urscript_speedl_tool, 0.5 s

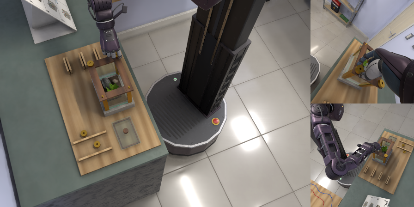R -123 1026 670, 0 100 0, 26 0 -97, 4, tips 2 29 104, 23 52 105, 6 38 58, -8 34 52, -18 34 47. Base. Camera 2066, 2 91 42, 100 -2 0

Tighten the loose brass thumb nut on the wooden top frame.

speedl(in_tool([0.000, 0.000, 0.000, 0.00, 0.00, 0.00]), a=5)
rq_move(255)
set_thumb([0.010, 0.001, -0.004])
set_index([-0.011, 0.002, -0.001])
set_middle([0.000, 0.000, 0.000])
set_ring([0.000, 0.000, 0.000])
set_little([0.000, 0.000, 0.000])
set_base([0.000, 0.000, 0.000])
